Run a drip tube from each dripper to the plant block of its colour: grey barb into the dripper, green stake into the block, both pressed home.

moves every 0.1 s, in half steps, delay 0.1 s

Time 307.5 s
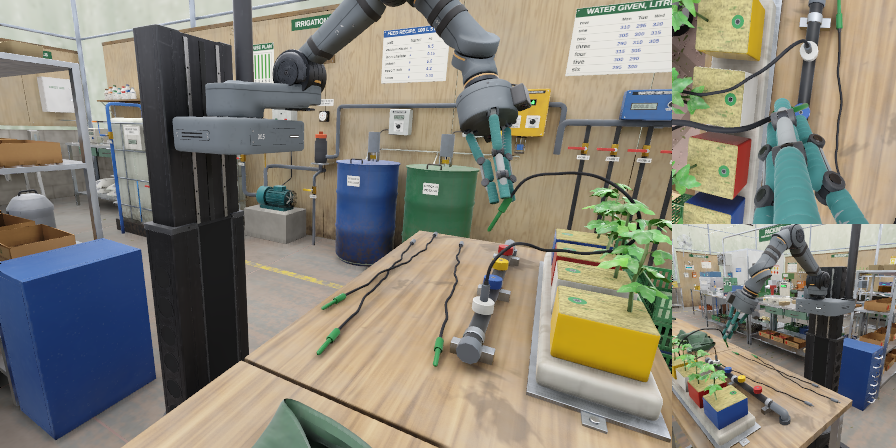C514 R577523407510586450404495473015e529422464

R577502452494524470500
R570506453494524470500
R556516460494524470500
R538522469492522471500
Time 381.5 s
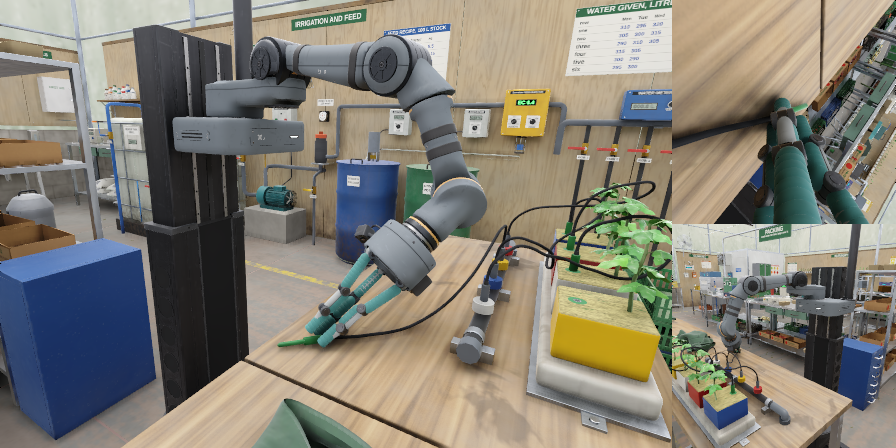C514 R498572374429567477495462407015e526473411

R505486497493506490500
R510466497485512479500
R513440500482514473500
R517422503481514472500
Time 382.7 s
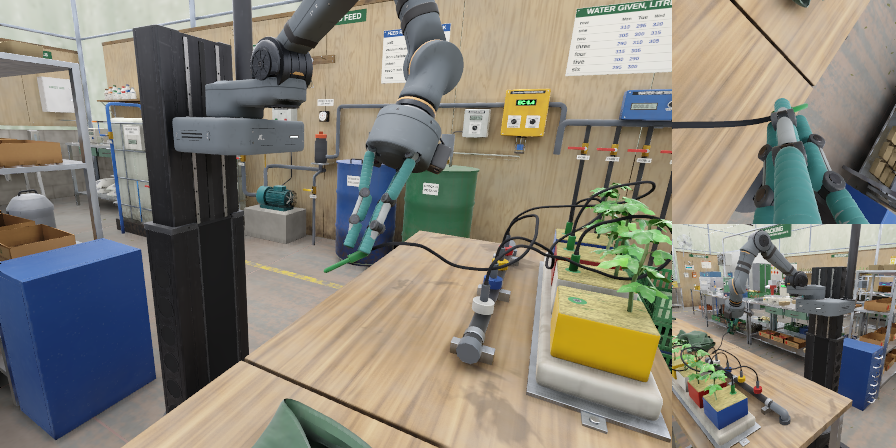C514 R513536376466586462455450426015e515423421

R560466503491500473500
R562474502491500473500
R564482503493500472500
R566486502495498473500
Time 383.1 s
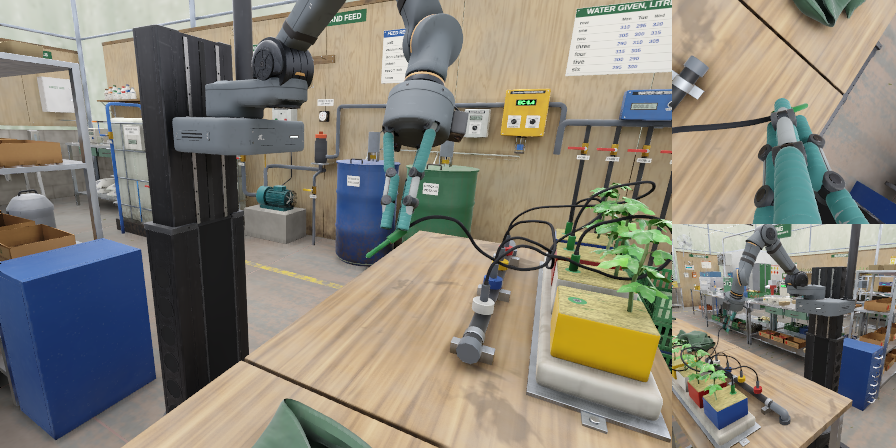C514 R526529376483589457445455430015e512416428

R564488501497496472500
R562490498497496472500
R561490496500494473500
R563490495500494473500
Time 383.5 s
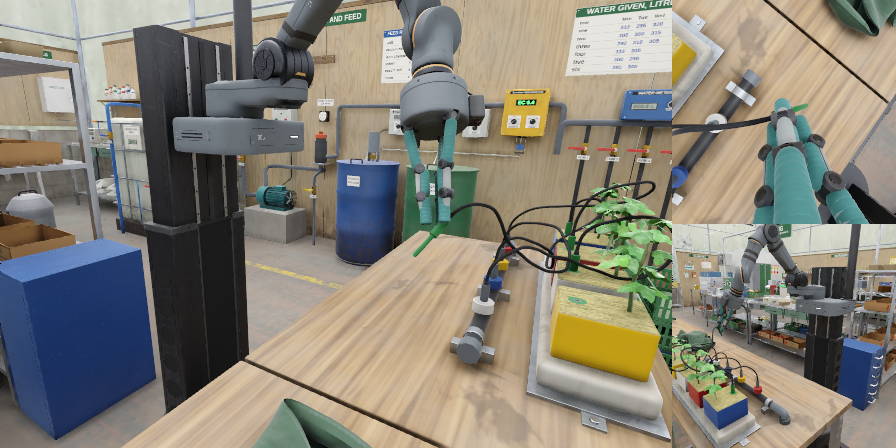C514 R540527376502589454439465429015e511413430

R563490492502494472500
R563492491504494473500
R561492487507492474500
R561492483507492474500
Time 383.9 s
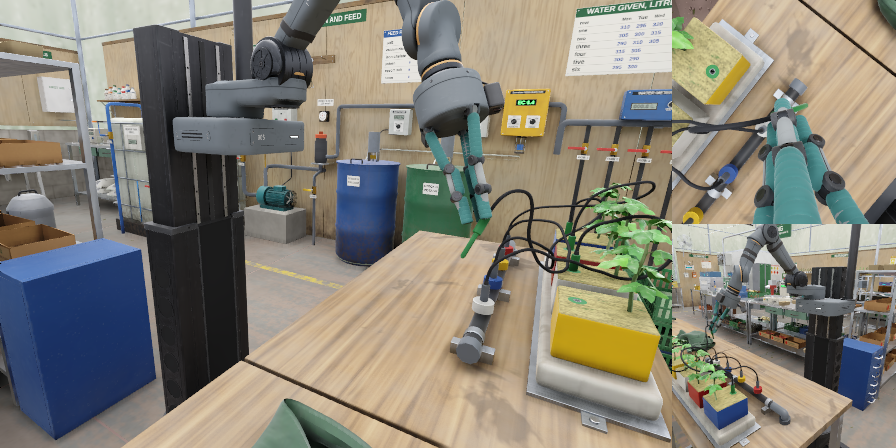C514 R553525375521588457436479426015e509413429

R562492480509492473500e485512463
R561494478509494473500e477518451
R557496475511492474500e474526444
R558496473515492472500e471534443
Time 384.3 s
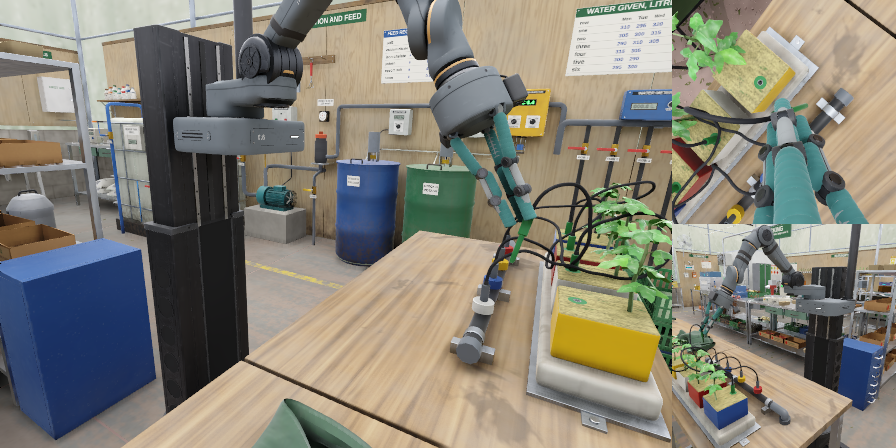C514 R566524371539585464438495422015e507416422

R561500474518492473500e475546441
R558506473518492473500e480552443
R543514474520492474500
R529516474520494474500
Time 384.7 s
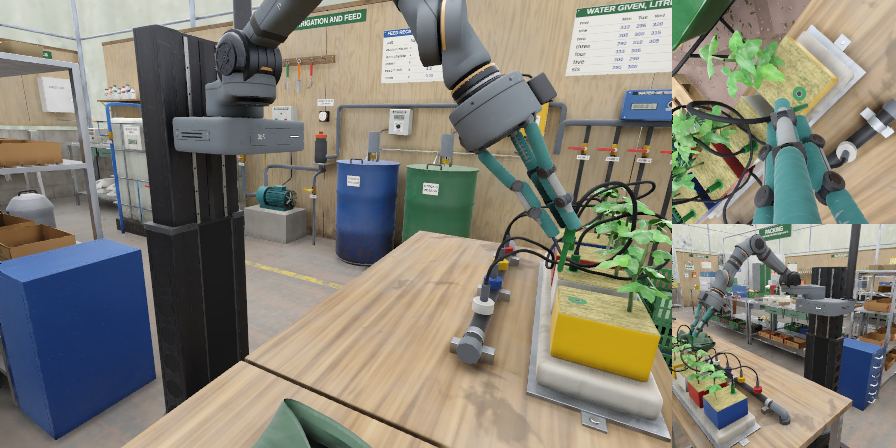C514 R578526366556580477443517420015e503424410

R514516479516494478500
R504512487511496486500
R501506493505498493500
hold
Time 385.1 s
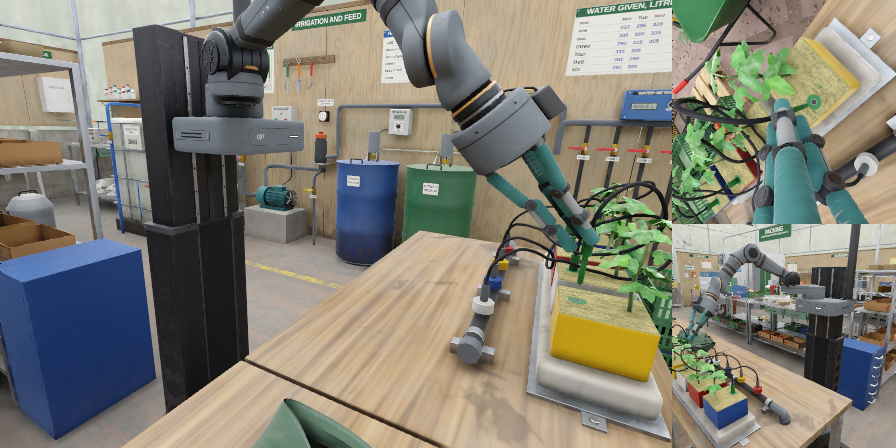C514 R580529363566574488449532420015e499434401

R500502500
hold
R497502499
R499512498
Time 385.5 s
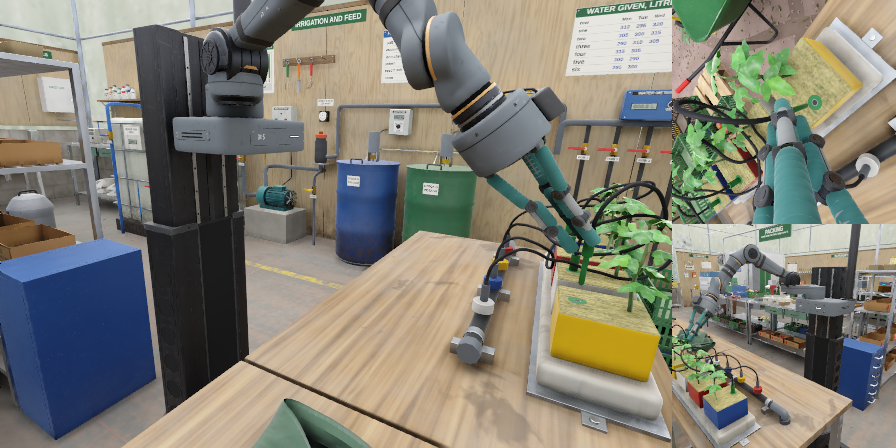C514 R580529363566574488449533420015e499435400

R500524500502500499500
R502526499
R502520499499500498500
R500518500
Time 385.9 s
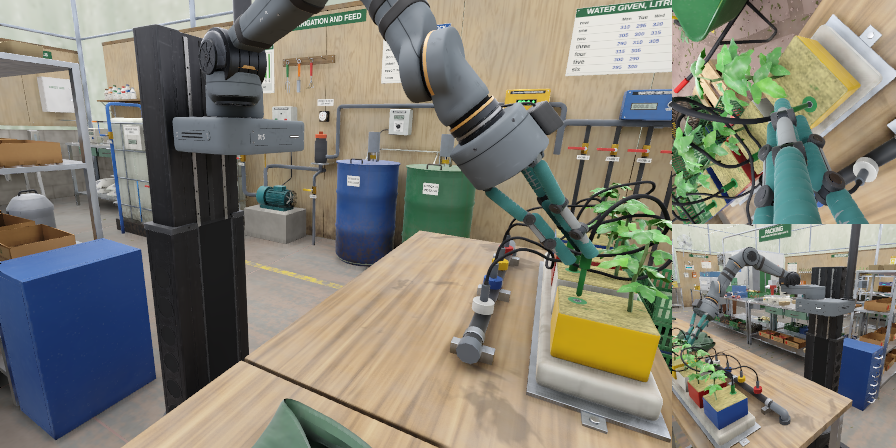C514 R580534363566574489449534421015e499438399

R498520501
R499526498
R499532498
R500534500
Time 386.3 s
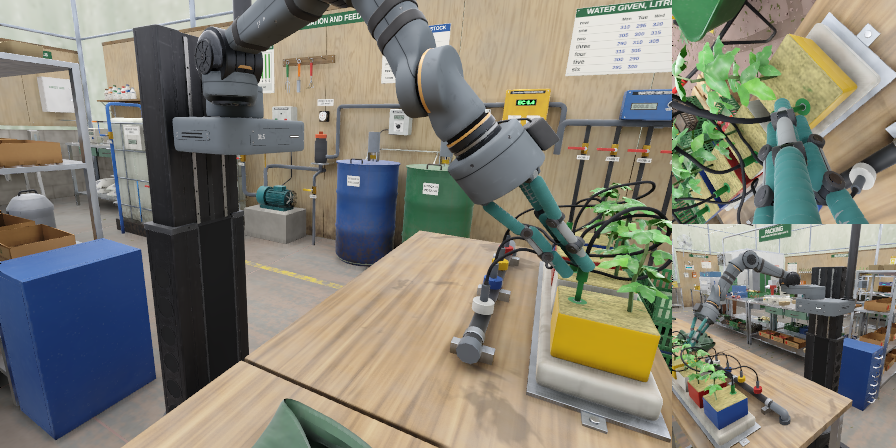C514 R580539363567574488449533421015e499442398

R498538501
R498540501
R496548502
R497550499
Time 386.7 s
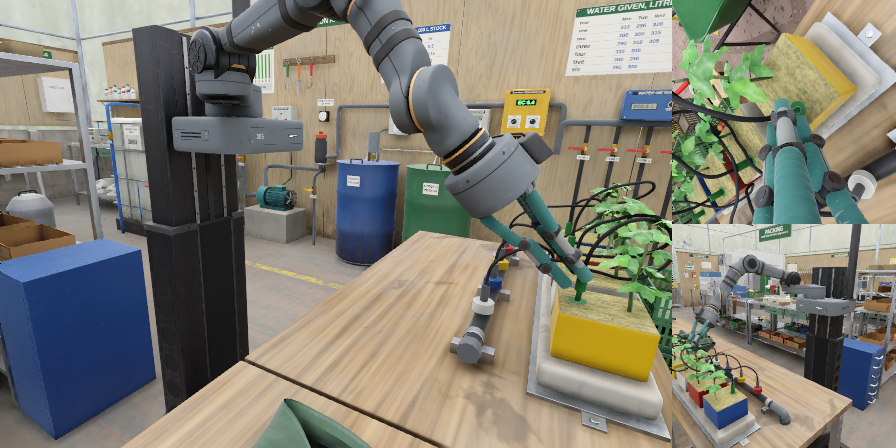C514 R580542363569572488450534420015e498447397

R498538501
R496530502
R498532501
hold
